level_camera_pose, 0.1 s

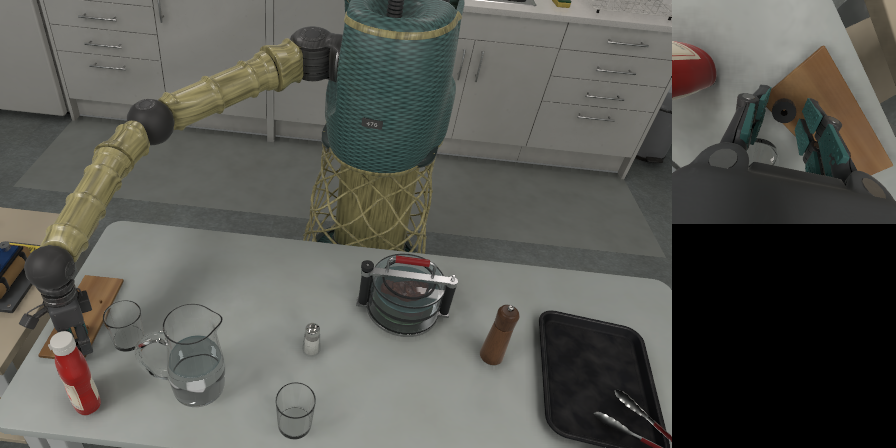R -504 1034 766, -1 100 0, -49 0 87, 45. Base. Camera 1071, 5 65 76, 100 -7 0
R374759442499600500451500587045 B500500500

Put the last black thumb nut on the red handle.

R374760441499600500451500587045
